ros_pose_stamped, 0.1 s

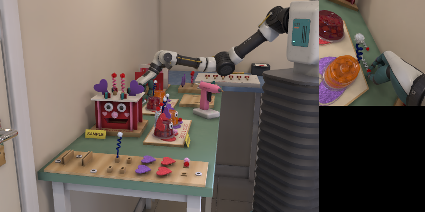R 546 -510 16, 1 0 -100, 100 5 1, 1, tips 15 35 123, 16 58 124, 6 44 65, -10 41 57, -22 41 52. Base. Camera 1199 1021 434, -42 -87 -27, -90 43 0
pose: {position: {x: 0.5455, y: -0.5102, z: 0.0159}, orientation: {x: 0.689, y: 0.724, z: 0.001, w: 0.003}}
gripper: {position: 0.0006}
thumb: {thumb_x: 0.0151, thumb_y: 0.0353, thumb_z: 0.1232}
index: {index_x: 0.0164, index_y: 0.0578, index_z: 0.1243}
middle: {middle_x: 0.0065, middle_y: 0.0439, middle_z: 0.0646}
ring: {ring_x: -0.0098, ring_y: 0.0413, ring_z: 0.0575}
little: {little_x: -0.0217, little_y: 0.0410, little_z: 0.0521}
base: {forward: 0.0000, left: 0.0000, turn_left: 0.000}

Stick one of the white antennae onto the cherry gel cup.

pose: {position: {x: 0.5448, y: -0.5102, z: 0.0139}, orientation: {x: 0.689, y: 0.724, z: 0.001, w: 0.002}}
gripper: {position: 0.0000}
thumb: {thumb_x: 0.0153, thumb_y: 0.0384, thumb_z: 0.1226}
index: {index_x: 0.0170, index_y: 0.0539, index_z: 0.1232}
middle: {middle_x: 0.0065, middle_y: 0.0446, middle_z: 0.0639}
ring: {ring_x: -0.0099, ring_y: 0.0413, ring_z: 0.0575}
little: {little_x: -0.0215, little_y: 0.0414, little_z: 0.0518}
